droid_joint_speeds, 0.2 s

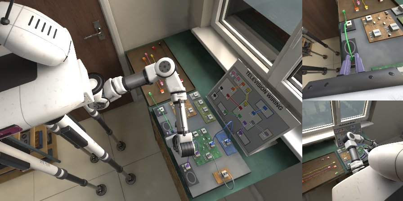R joints 6 108 116 108 -113 -104 -14, 528 -221 64, 1 71 -71, 100 -1 0, 14. Torso joints 594. Base. Camera 377 -591 1006, 11 54 -83, 93 -36 -11

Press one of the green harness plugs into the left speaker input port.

[0.01, 0.07, 0.02, 0.03, -0.05, 0.04, 0.02, 0.75, 0.009, 0.000, 0.000, 0.00]
